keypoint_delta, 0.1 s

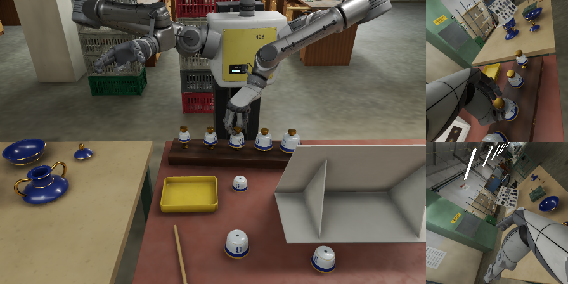R -258 279 870, 9 6 -99, -98 18 -7, 104, tips 9 -10 133, 26 112 135, 7 113 135, -11 44 71. L 76 523 930, 0 100 0, 73 0 68, 30, tips 15 -28 134, 25 -74 135, 7 -74 135, -11 -44 71. Base. Camera 1505, 0 53 85, 100 1 0

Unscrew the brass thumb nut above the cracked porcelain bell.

R500500500500500500500500500t500500500i500500500r500500500 L501500499493500496504500505t500498500i500504500m500505500r500500500 B500500500
